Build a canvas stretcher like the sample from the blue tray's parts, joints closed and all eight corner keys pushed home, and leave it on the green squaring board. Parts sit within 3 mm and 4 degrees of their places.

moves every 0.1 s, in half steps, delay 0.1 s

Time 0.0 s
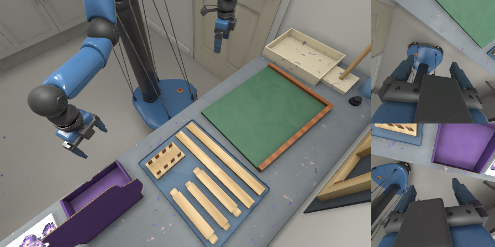C560 R417644319500600500455500411094e429596397 L537644438500600500455500411094e502602508

hold
R500504500 L500504500
R500516500e500516500 L500516500e500516500
R500532500e500534500 L500532502e500534500
R500544502e500544500 L500544502e500544502
R500552500e500544502 L500552500e500544502
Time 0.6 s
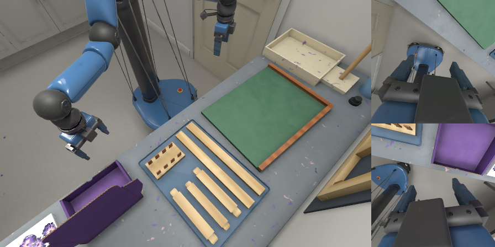C560 R417649319500600500455500411094e429600397 L537649438500600500455500411094e502606508

R500548500e500542500 L500548500e500542500
R500542500e500540500 L500542500e500540500
R500538500e500540500 L500538500e500540500
R500538502e500542500 L500538500e500540500
R500536502e500542500 L500536500e500540500
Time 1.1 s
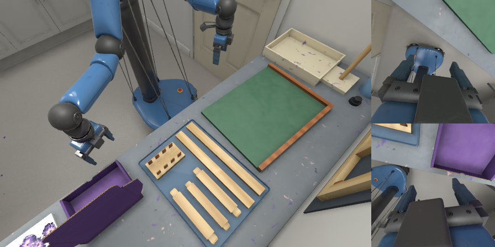C560 R418662319500600500455500411094e429611397 L537662438500600500455500411094e502617508

R500534500e500540500 L500534500e500540498
R500526500e500536498 L500524500e502536498
L500510500
hold
hold
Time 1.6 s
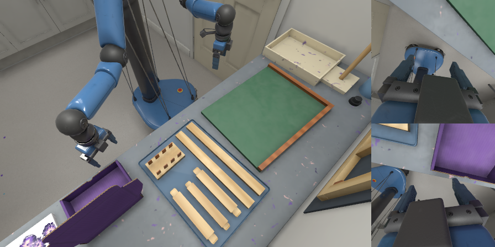C560 R418668319500600500455500411094e429621397 L537668437500600500455500411094e502626507

hold
hold
R530500530498500498500 L520500534498500496500
R561500561498500496500 L541500569496500490500
R581500583498500494500 L553502593494500486500
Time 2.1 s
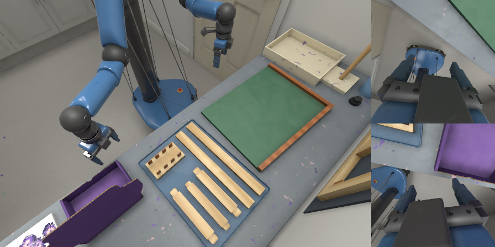C560 R422669323501600499455500411094e430622400 L540668442502600499455500411094e501627510

R589498591496500492500 L559502603492500486500
R591498593496500492500 L561500605492500486500
R589500591498500492500 L561500603494500484500
R591502589498500492500 L561502601494500484500
R591502591498500492500 L561502601494500484500
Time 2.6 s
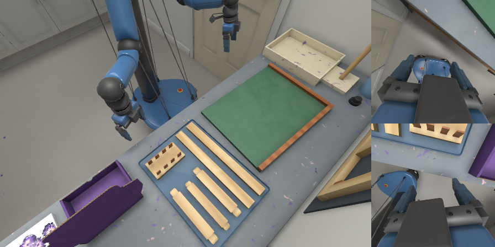C560 R446668347507600496455499411094e437632424 L556668470516598491455499411094e496633529

R591502591498500492500 L561500603494500484500
R591500591498500492500 L561500603494498484500
R593500593498500492500 L559500599494498486500
R593502593498500492500 L555500591496500486500
R591502589498500492500 L547500573496500488500
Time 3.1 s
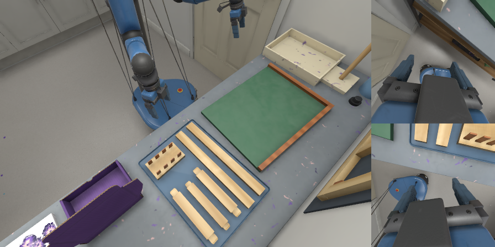C560 R471668372513599493455499411094e436635445 L573668498529595485455499411094e488635540

R591500589498500492500 L533500554498500492500
R593500591498498492500 L518500528
R593500591498498492500 L506500508500500498500
R593502591498500490500
R593500589498500490500
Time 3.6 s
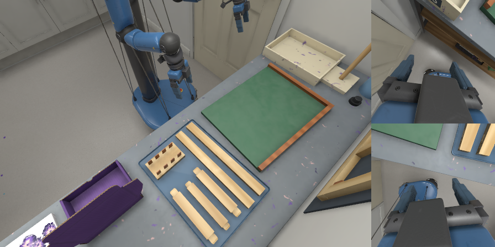C560 R496668396519598489455499411094e428634453 L579668507533593483455500411094e487635542

R591500591498500492500
R593500591498500492500 L500500500
R595500591498500492500
R595500591498498492500
R595500593498498490500
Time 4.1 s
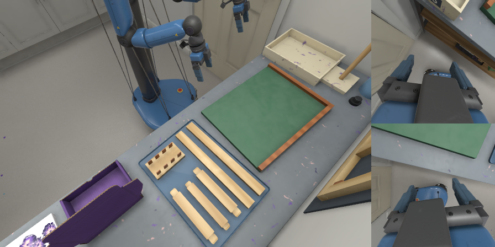C560 R521668421526596486455499411094e430635448 L579668507533593483455500411094e486635542

R593500591498500492500
R591498589498500492500
R585498583498500492500
R569500569498500494500
R553500551
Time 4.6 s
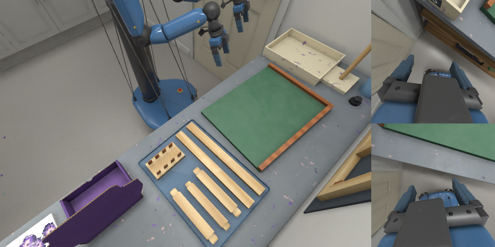C560 R546668446532593483455499411094e450634448 L579668507533593483455500411094e486635542

R528498528500498496500
hold
R500500500502500500500
hold
hold
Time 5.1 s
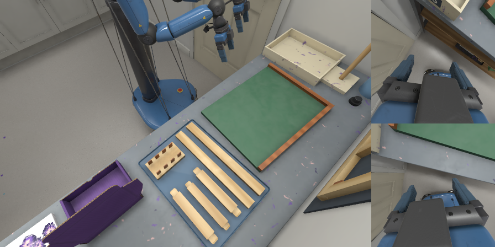C560 R550668449533593483455500411094e454633449 L579668507533593483455500411094e486635542

hold
B503495496
B507486489
B512476481
B516466473
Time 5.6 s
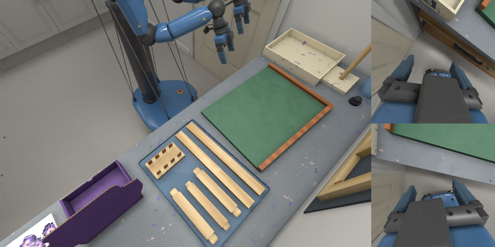C560 R548668441533593482453499412094e452633442 L579668498533593481452499412094e488635534

B520458467
B523451462
B525446458
B526443454
B526441453
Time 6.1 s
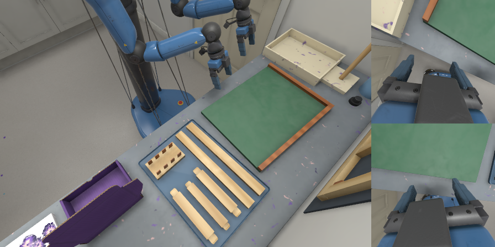C560 R538668400530593478441500419094e444633418 L576668452530593478441500419094e490635506

B526441453
B526442454
B525445456
B523450460
B520457465
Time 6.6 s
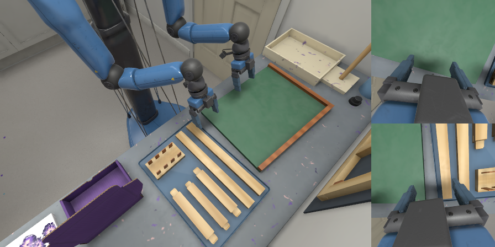C560 R513669346526593473427500431094e422633379 L560668390526593473427500432094e485635455

B517464471
R500496506498500500500 B513473478
B509483486
R502498506 B504493493
hold
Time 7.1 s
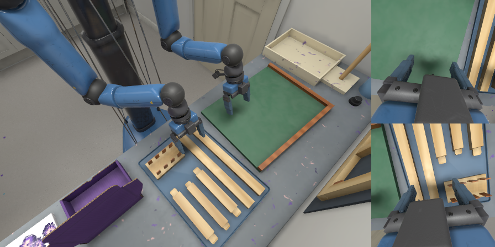C560 R500668326524593471422500437094e413633367 L551668367524593471422501437094e481635438

hold
hold
hold
hold
hold
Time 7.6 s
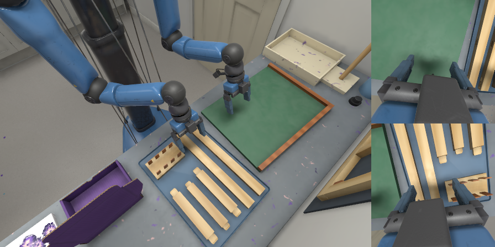C560 R501668327524593471422500437094e413633367 L551668368523593471422500437094e481635438

hold
hold
hold
R526512480512498510460
R553524457522496520460
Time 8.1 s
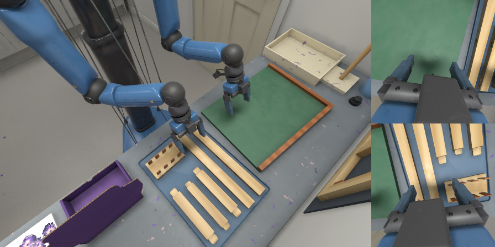C560 R501669327523593472423500437094e413633367 L551668368523593471422500437094e481635438

R565526447528496524460
R563526449528496526500
R555520455524496522470
R544516467520496516500
R524508482512498510500
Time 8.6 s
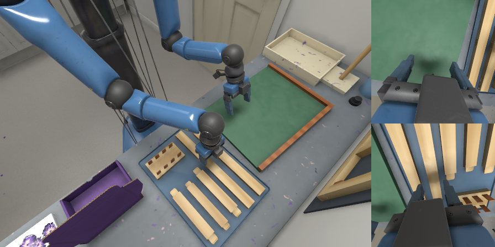C560 R518676314502600496425499434051e441620351 L552669368523593471422500437094e481635438

R506502492
hold
R498500502
hold
R500518500
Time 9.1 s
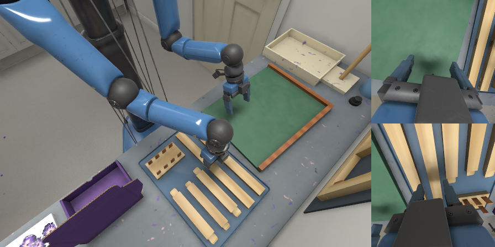C560 R519676312500600500425500433051e448614347 L551668368523593471422500437094e481635438

R498542500
R498550500500500498500
R500546500
R500536500
R500528500
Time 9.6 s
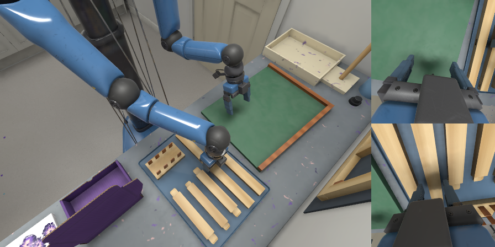C560 R519687312500600500425500433051e448614346 L551668368523593471422500437094e481635438

R498516500
hold
R500500500
hold
R500498502500500500460
R500498500500500500460
R500500500500500500460
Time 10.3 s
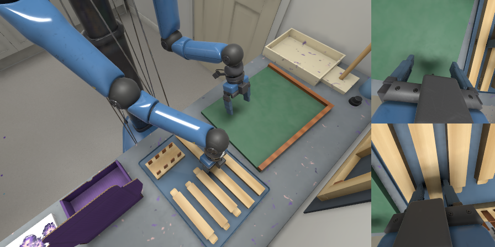C560 R519690312500600500425500433051e449613346 L551668368523593471422500437094e481635438

hold
hold
R500498500500500500463
hold
hold
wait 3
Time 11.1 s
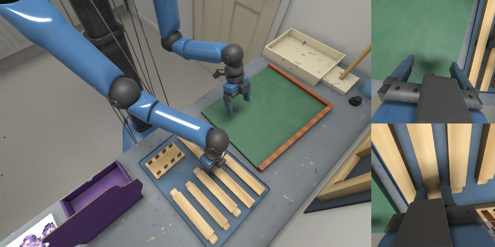C560 R519690312500600500425500433036e449613346 L551668368523593471422500437094e481635438

hold
hold
R500498500
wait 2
R500458500 L500492500
R496420502 L500486500500498500500
R478408514
R454414531500502500500 L498496502
R427440549
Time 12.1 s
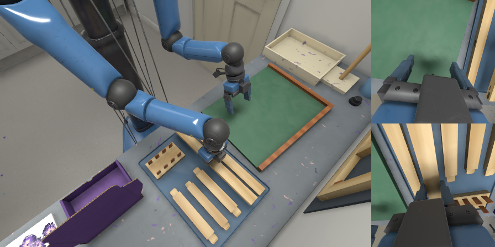C560 R516674314501600500425500434036e445617348 L551667368524593471423500437094e482635438

R407468561500504502500
R401482563500504502500
R407486559500504500500
R425490549
R444492535
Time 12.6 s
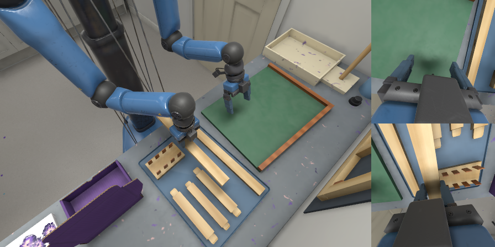C560 R493666329502600499423501436036e424630359 L551666368524593471423500437094e481635438

R470496518
hold
hold
hold
R498500500500502500500
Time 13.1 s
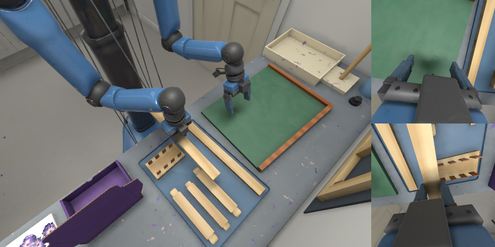C560 R488665333501600499423500436036e417632363 L551667368524593471423500437094e481635438

hold
R498498502500500500500
L498498500
hold
hold
hold
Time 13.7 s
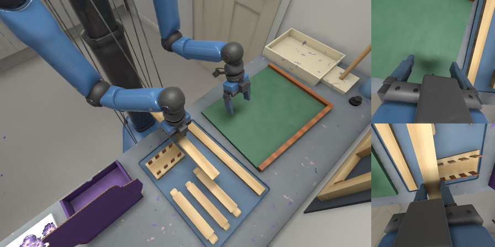C560 R488665333501600499423500437036e417632363 L551666368524593471423500437094e481635438

B495496500
B487489500
B478482501
B470476502
B464471502
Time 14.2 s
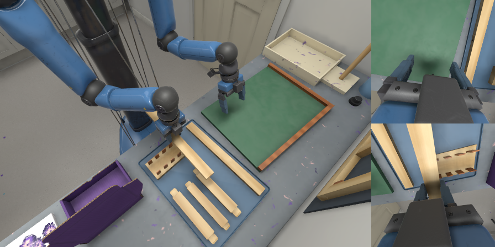C560 R480666334500600500423500436036e411632364 L544667370523593471423500437094e475635439

R494496502 B461468501
B460468501
B462470502
B466472502
B472477501
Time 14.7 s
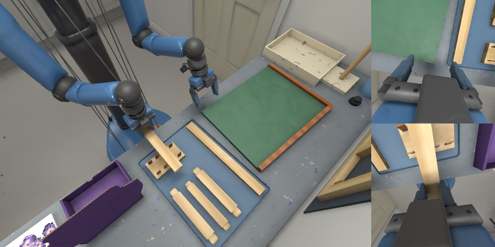C560 R453665341501600499423500436036e385632370 L516666377524593471423500436094e449635445

B479483501
B488490501
hold
hold
hold
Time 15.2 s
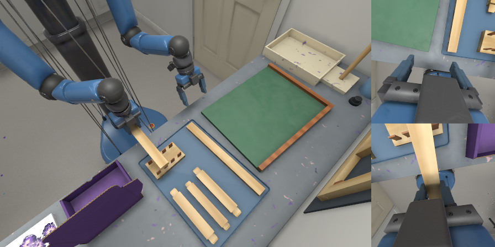C560 R443665343501600499423501436036e373632372 L506666379524593471423500436094e436635448

hold
hold
hold
hold
hold
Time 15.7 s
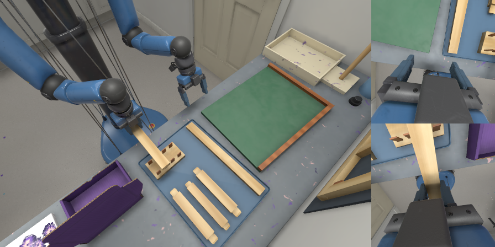C560 R443665343501600499423500436036e373632372 L506666379524593471423500436094e436635448

hold
hold
R486494500514500484500 L490500470506522500460
R472488498530500468500 L477502438512546500460
R464484494537500458500 L469502420516558498460
